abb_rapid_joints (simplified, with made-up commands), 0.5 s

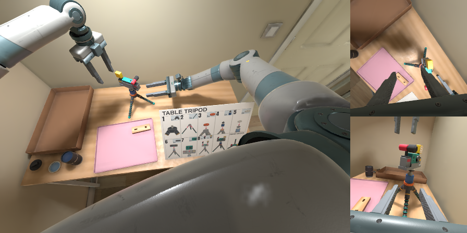R joints 63 34 -116 63 36 49 -148, 683 -97 952, 30 94 -14, 95 -31 0, 61. L joints 85 19 -84 79 84 -93 103, 691 77 1138, 1 0 -100, 69 -72 1, 70. Torso joints 904. Base. Camera 118 -27 1611, 44 -20 -87, -40 -92 0
T_ROB_R: MoveAbsJ [62.9,33.6,-115.9,62.7,35.5,48.8,-147.8], v10, fine, tool0;
T_ROB_R: g_MoveTo 61.2;
T_ROB_L: MoveAbsJ [84.8,19.3,-84.1,79.2,83.5,-92.8,103.4], v10, fine, tool0;
T_ROB_L: g_MoveTo 70.2;
Set_torso [904.0];
Set_base [0.0,0.0,0.0];

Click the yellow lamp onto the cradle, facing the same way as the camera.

T_ROB_R: MoveAbsJ [63.0,35.0,-116.2,63.2,34.9,49.8,-147.6], v40, fine, tool0;
T_ROB_L: MoveAbsJ [84.7,22.4,-83.6,84.0,84.5,-93.7,105.0], v50, fine, tool0;
Set_base [0.2,0.0,0.0];
